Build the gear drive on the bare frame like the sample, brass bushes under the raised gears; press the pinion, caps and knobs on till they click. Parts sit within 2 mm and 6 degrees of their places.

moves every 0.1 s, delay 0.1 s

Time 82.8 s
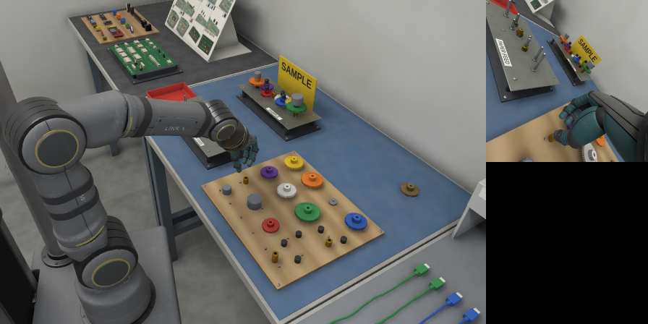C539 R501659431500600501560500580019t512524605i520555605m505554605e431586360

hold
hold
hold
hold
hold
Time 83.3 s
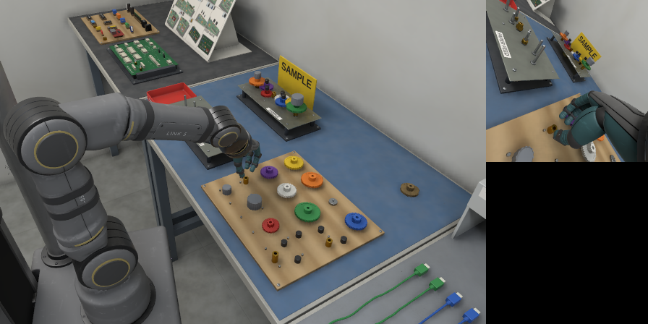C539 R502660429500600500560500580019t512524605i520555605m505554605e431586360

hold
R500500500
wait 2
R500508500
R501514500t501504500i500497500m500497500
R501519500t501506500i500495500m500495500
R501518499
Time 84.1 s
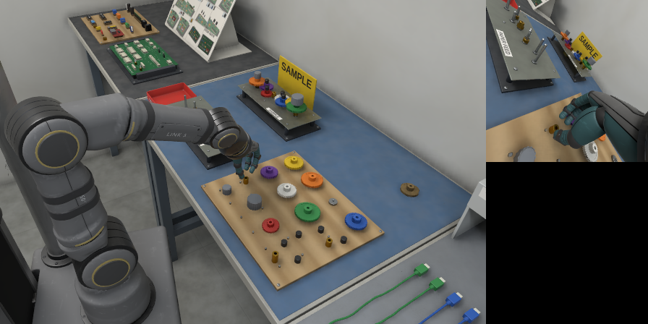C539 R502662429500600500560500580018t512524605i520555605m505554605e432586361

R500513499t500505500i500495500m500495500
Rt500503500i500495500m500495500
Rt500501500i500498500m501500500
Rt500505498i499499499m500499499
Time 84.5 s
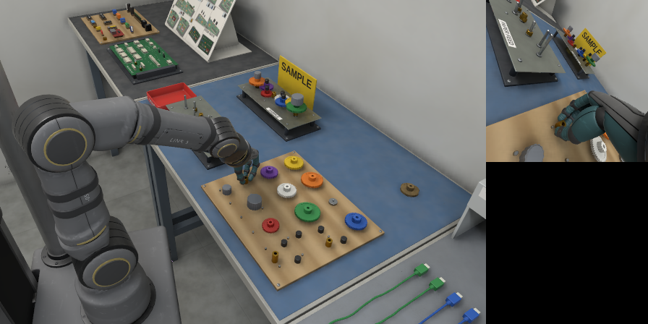C539 R502667429500600500560500580007t513529605i520549606m505549606e434586362

Rt501509497i499498498m500498498
Rt501508497
Rt501508498i499496499m500496499
Rt501507498
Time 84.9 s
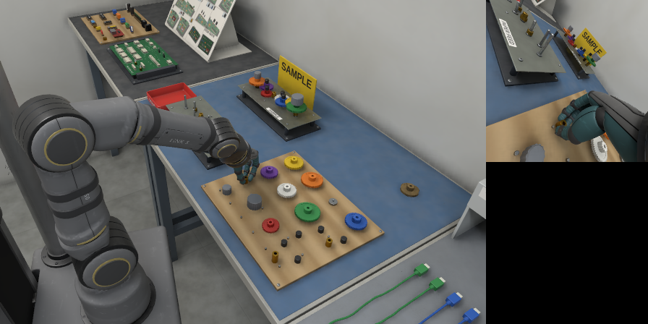C539 R502667429500600500560500580006t513531604i520550605m505549605e434586362

Ri499495499
Rm500496498
R501495500
R501485500
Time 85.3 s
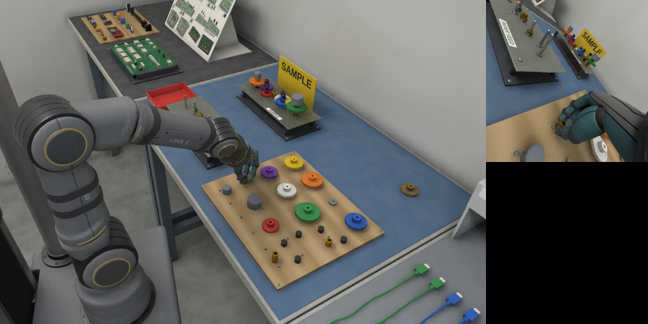C539 R502667429500600500560500580006t513531604i520549605m505548605e434586362

R501479500
R500478502
R497479507
R493476517
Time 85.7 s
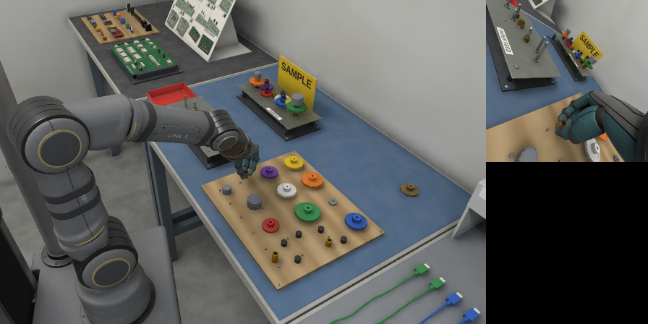C539 R502662429500600500560500580006t513530604i520549605m505548605e432586361

R488472528
R483469539
R479468547
R477468551
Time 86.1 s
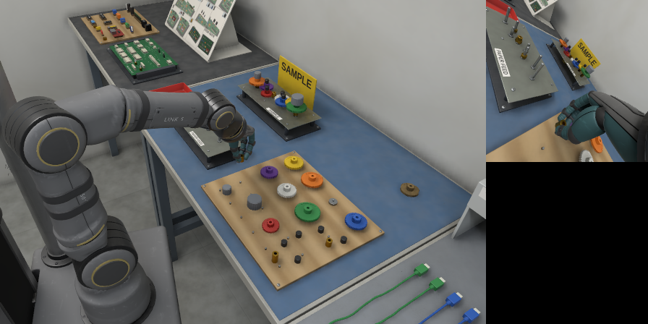C539 R499654437500600500560500580006t513530604i520549605m505548605e431586361

R476471553
R476477554
R477487551
R479499546
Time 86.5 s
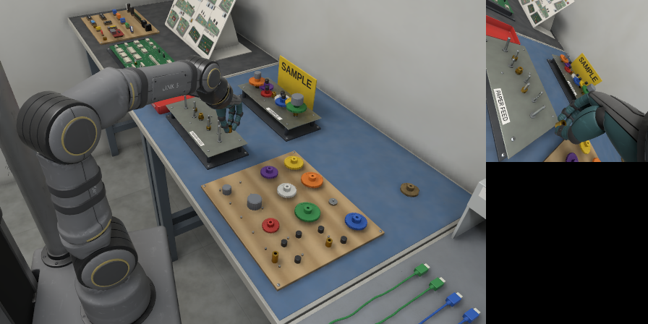C539 R491644454500600500560500580006t513530604i520549605m505548605e436586366

R483507537
R489510525
R494508514
R498505506
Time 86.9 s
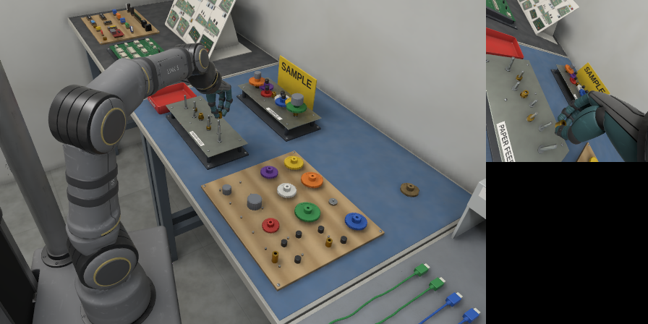C539 R485645467500600500560500580006t513530604i520549605m505548605e443587372

hold
hold
hold
hold
hold
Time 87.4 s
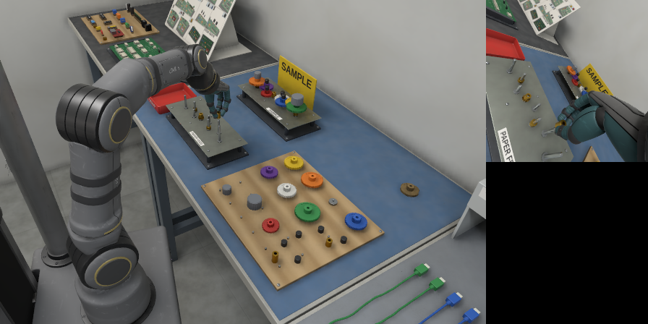C539 R484646469500600500560500580006t513530604i520549605m505548605e445588373

hold
R501499498
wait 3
Rt499507498m500497499
hold
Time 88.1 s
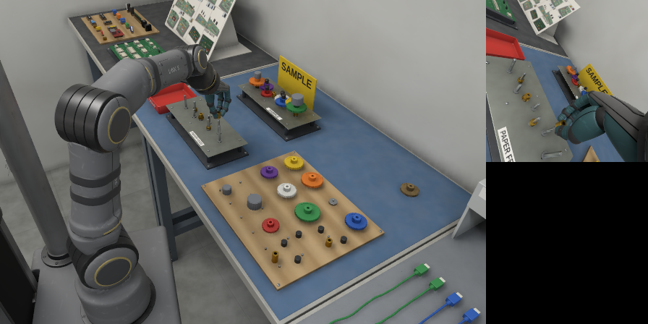C539 R484646469500600500560500580006t513530604i520549605m505548605e444588373

hold
R501500499
R501502499
R501504499
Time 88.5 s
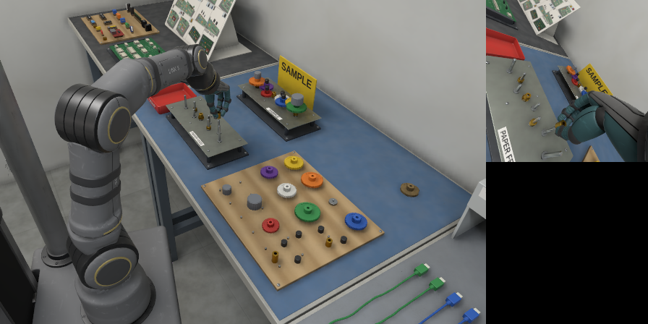C539 R484646469500600500560500580006t512530604i520549605m506549605e444588373

R501505499
R501505499
R501505499
R501506499
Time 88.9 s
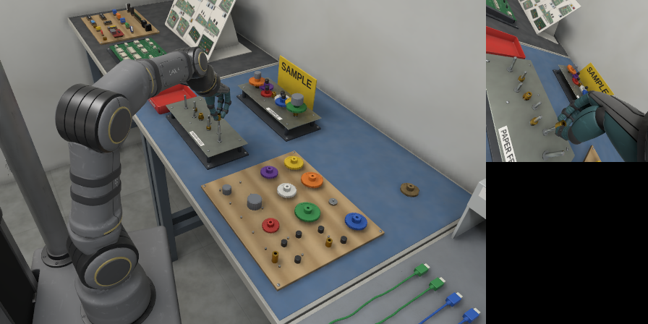C539 R484648469500600500560500580006t512530604i520549605m506549605e444588373

R501506499t501507498i499497499
R501506499
R501506499
R501507499
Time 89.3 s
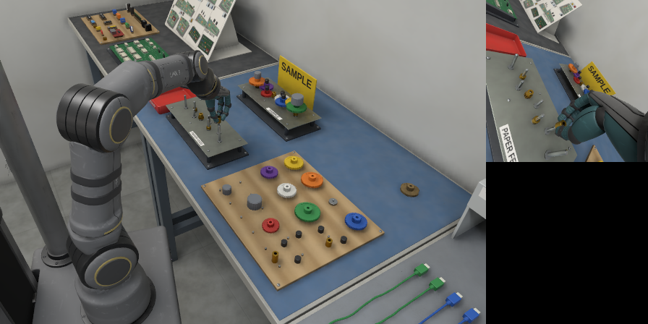C539 R484650469500600500560500580006t513530604i520549605m506549605e445588373

R501507499
R501506499
R501506499
R501506500
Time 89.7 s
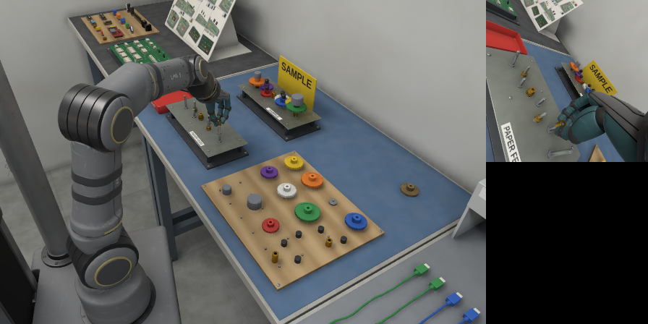C539 R484652469500600500560500580006t513530604i520549605m506548605e445588374

R501507500
R501507499
R501507499
R501506499
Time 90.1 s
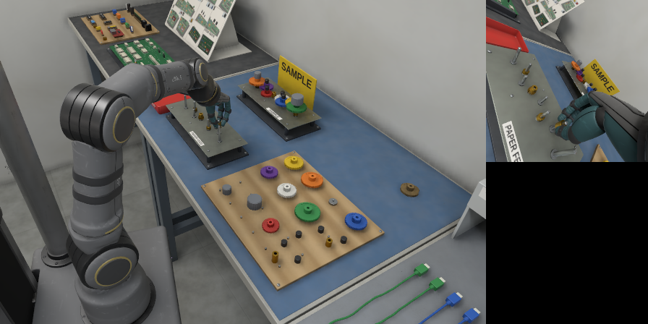C539 R484654469500600500560500580006t513530604i520549605m506548605e446588374

R501506499
R501506499t501504499i500498499m500498499
R501507499t500501500i500500501m500499500
R501506500t500499500i500501500m500501500
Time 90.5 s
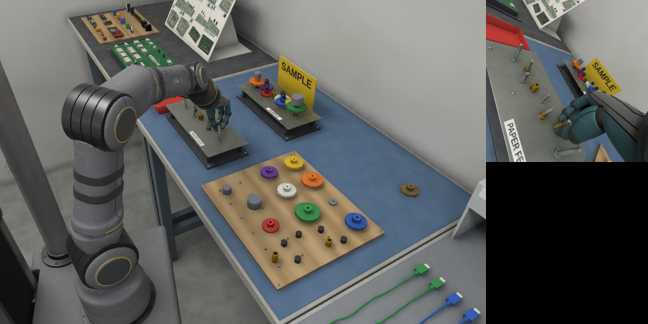C539 R484657469500600500560500580006t513530605i520549605m506548605e446588375

Rt499498500i500502500m500502500
Rt500498500m500503500
Rt500497500i500503500m500504500
Rt500496500i500504500m500505500
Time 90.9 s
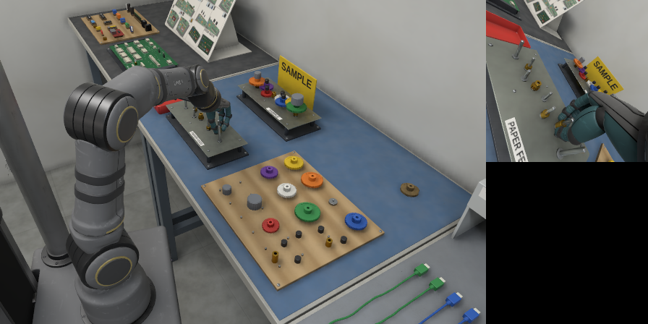C539 R485658469500600500560500580011t513528605i520551606m506550605e447588375

hold
hold
R500494499
R500487499
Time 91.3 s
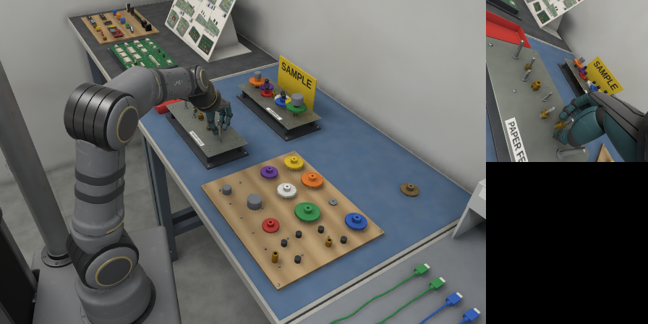C539 R484658469500600500560500580018t513524605i520555606m506555605e447588375

R501474499
R501465498
R505461494500499500500
R509465487500498500500
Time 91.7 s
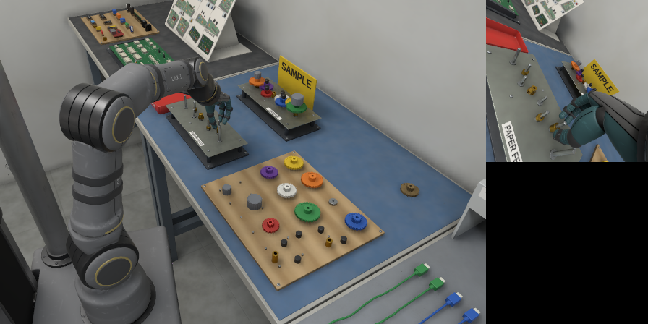C539 R484652469500600500560500580019t513524605i520555606m506555605e445588374

R518477474500497500500
R526489463500496500500
R534501452500494500500
R538508446500493500500
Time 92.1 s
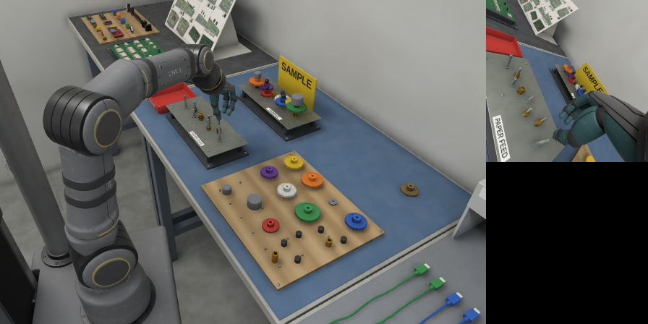C539 R489643462500600500557500582019t513524605i520555606m506555605e441587370

R540512443500493500500
R541513442500493500500
R541513442500493500500
R541513442499493500500
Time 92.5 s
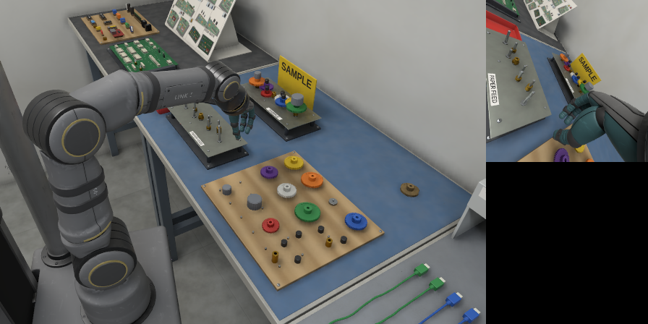C539 R501646445500600501551500586019t513524605i520555606m506555605e436586365

R541513442499493500500
R541513443499493500500
R541513443500493500500
R541513443500493500500
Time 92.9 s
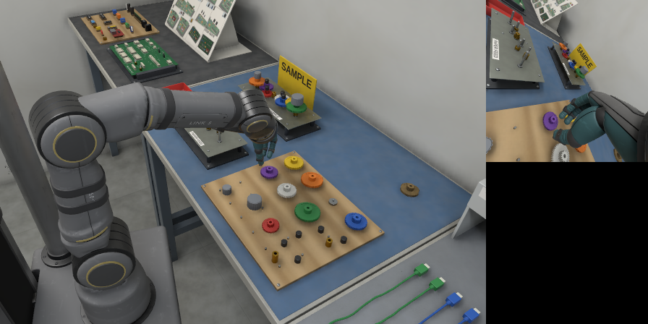C539 R514650426500600500545500590019t513524605i520555606m506555605e438586364

R541513442500493500500
R541513442500493500500
R541513442500493500500
R540513443499493500500
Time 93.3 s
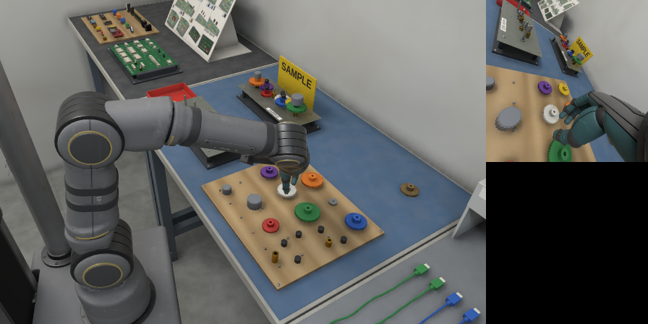C539 R527655407500600501538500593019t513524605i520555606m506555605e447587364

R539513445499493499500
R536512449499493500500
R529509459500495500500
R521507469500496500500
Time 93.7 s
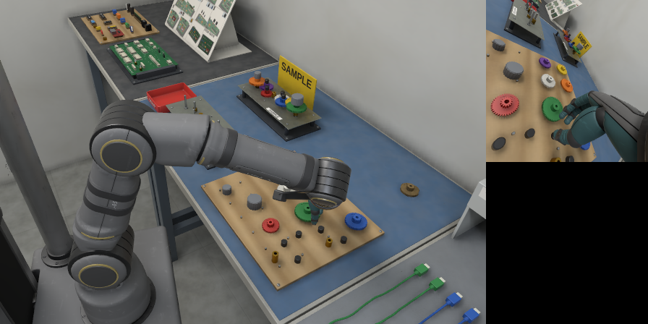C539 R539659389500600500530500595019t513524605i520555606m506555605e460590364

R512504483
hold
hold
hold
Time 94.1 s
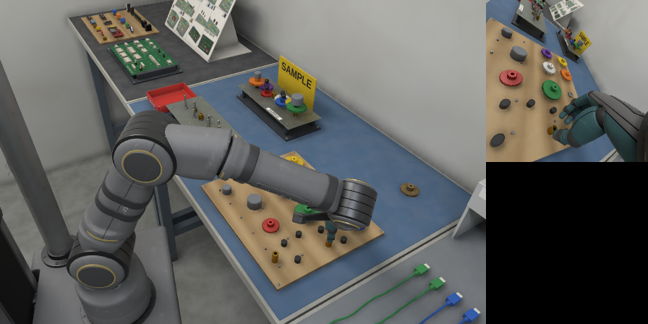C539 R545661382500600500526500596019t513524605i520555606m506555605e466593362

hold
hold
hold
R499500500
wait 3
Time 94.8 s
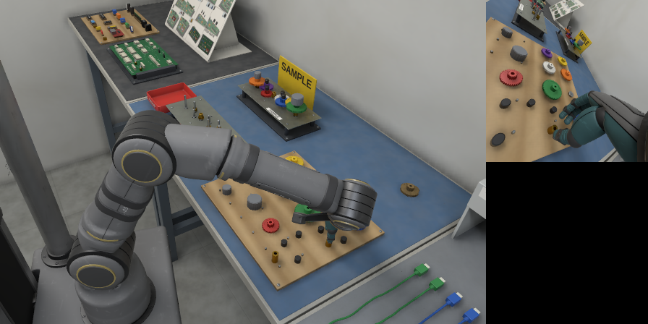C539 R545661382500600500527500596019t513524605i520555606m506555605e466593362

R500507500
R500514500t500505500i500496500m500497500
R500519500t500507500i500494500m500494500
R500518500i500494500
R501512500t500506500i500493500m500494500
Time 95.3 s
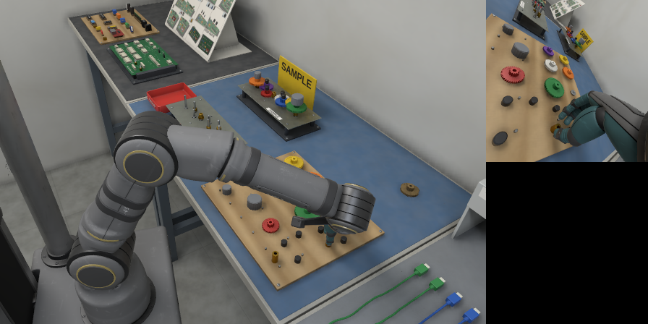C539 R544664382500600500526500596013t513527605i520552606m506553606e467593362

Rt500501500i500494500m500499500
Rt500504499i499498499m500498499
Rt501508497i499497498m500497498
Rt501509497
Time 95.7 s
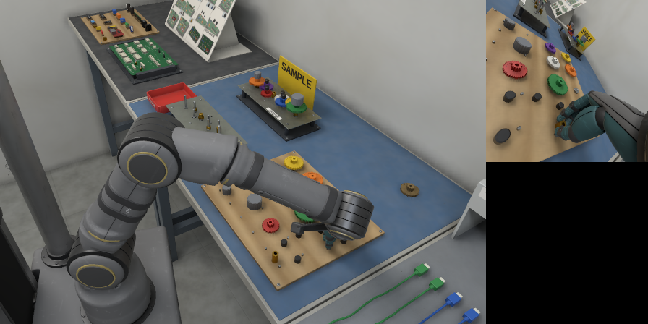C539 R545667382500600500527500596007t513529605i521548606m506549606e468594362

Rt501507498
Ri499497499
hold
hold
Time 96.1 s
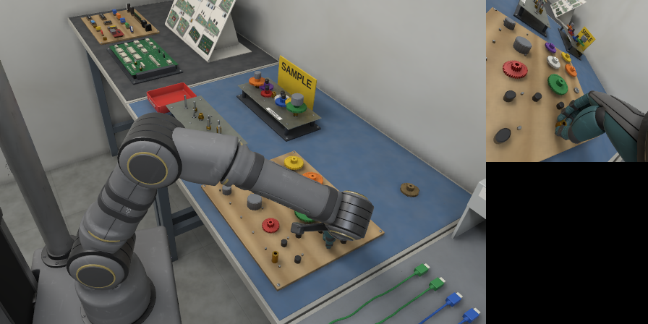C539 R545667382500600500527500596006t513530605i521548606m506549605e468594362

R500490500
R499482500t501507498
R497478504
R493482510
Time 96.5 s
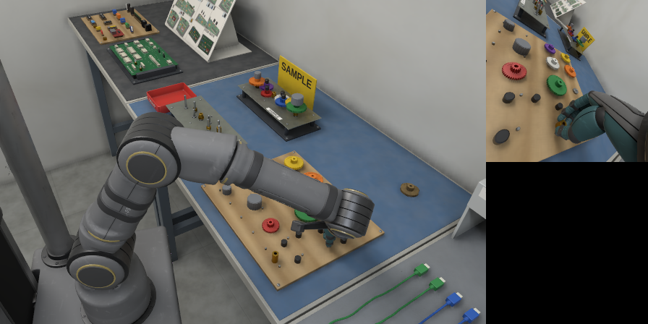C539 R545665382500600500527500596006t513530605i521548606m506549605e467593362

R484485523i499496499
R474486536
R464485548t501508498
R459485555t501508497
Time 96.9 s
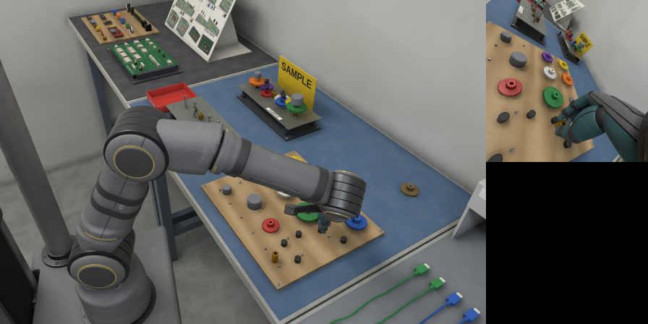C539 R541660388500600500527500596006t513530605i521548606m506549605e461591363

R457486558
R456486559
R456487560m499496498
R456486560
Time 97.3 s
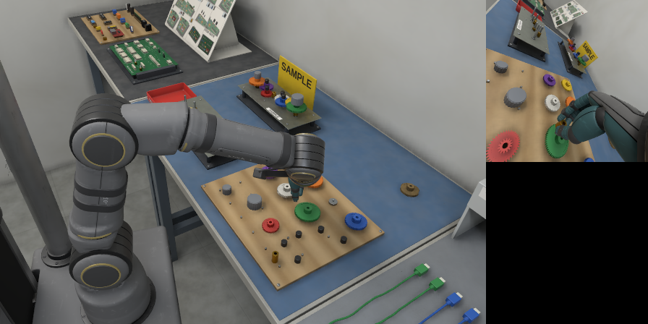C539 R527655406500600500527500596006t513531604i521549606m506549605e449587365

R456487560
R456486560
R456487560
R456487560
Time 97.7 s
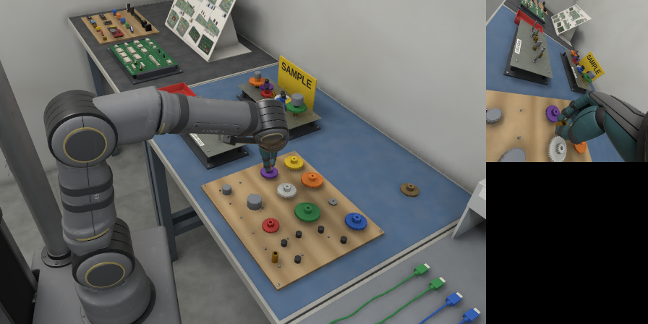C539 R513651426500600500527500596006t513531604i521549606m505549605e441586365

R456486560
R456486560
R456486560
R456487559
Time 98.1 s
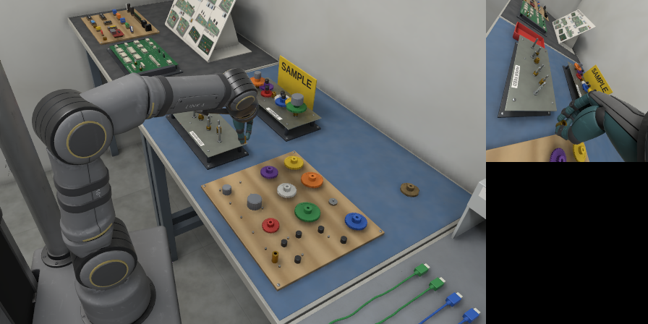C539 R499646446500600499526501596006t513531604i521549606m505549605e439586366

R456488560
R456489560t500507498i499495498m500497499
R456493560
R456498560
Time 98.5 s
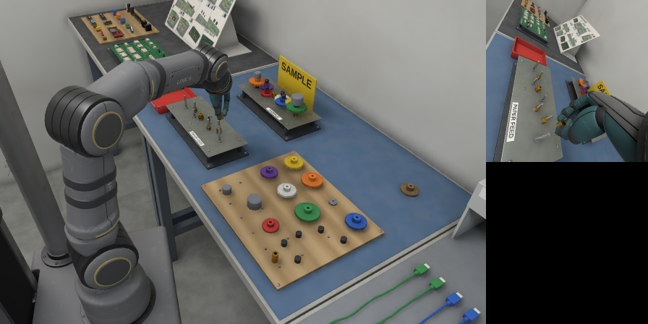C539 R484643465500600499526501596006t513531604i521548606m505549605e443587371

R456502560
R456505560
R459507556
R463509550
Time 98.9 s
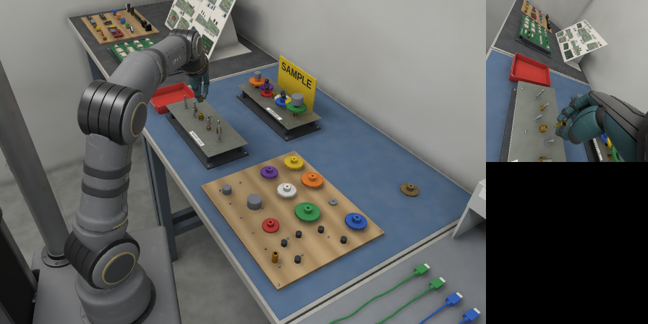C539 R470643485500600499526501596006t512531604i521548605m505549605e449591383

R473510537
R482509524
hold
R497502504
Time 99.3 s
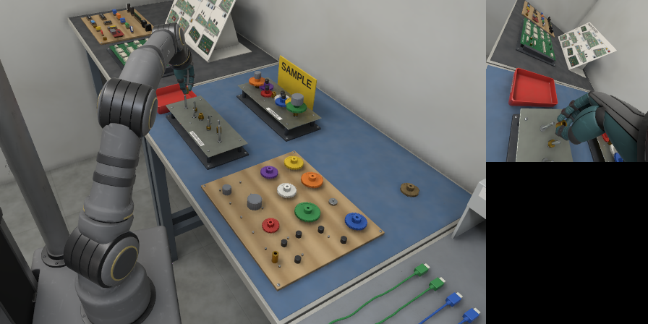C539 R460646499500600499526501596006t512530604i521548605m505549605e451597395

hold
hold
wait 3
R502499498
hold
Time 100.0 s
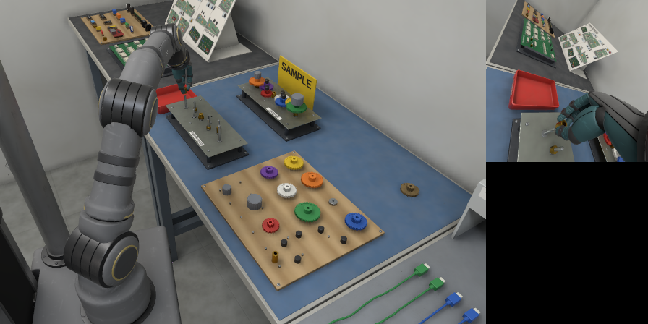C539 R459646501500600500526500596006t512530604i521548605m505549605e450597396

hold
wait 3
R500501499
R500503499
R500504499
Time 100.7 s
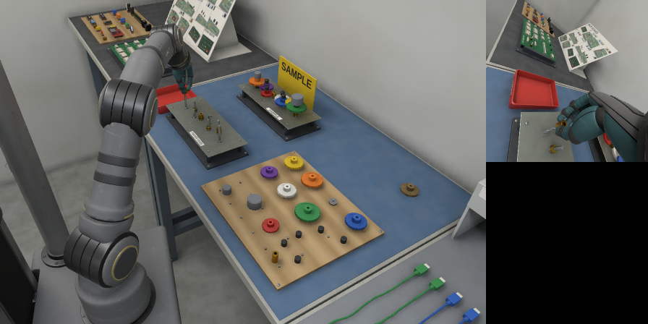C539 R459646500500600500526500596006t512530604i521548605m505549605e450597396

R501505500
R501505500
R501506500
R500506499
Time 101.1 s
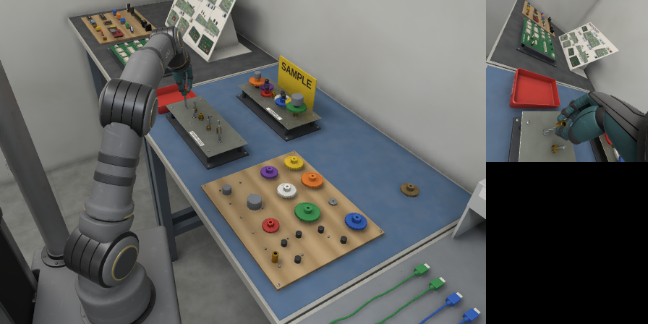C539 R459648500500600500526500596006t512530604i521548605m505549605e451597396

R501506499
R501506499t502508498i498495498
R501506499
R501507499
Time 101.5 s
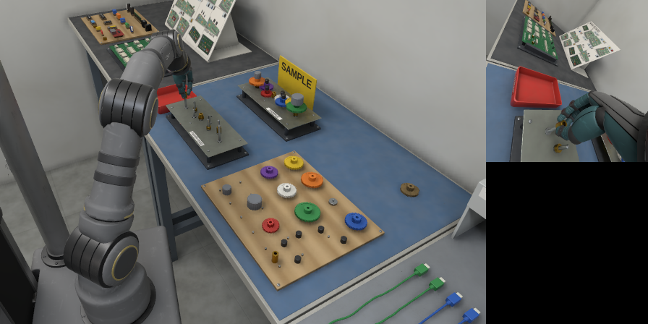C539 R459650500500600500526500596006t512530604i520548605m505549605e451597396

R501507499
R501506499t501507498i499496499
R501506499t501506498i499497499m500498499
R501506499
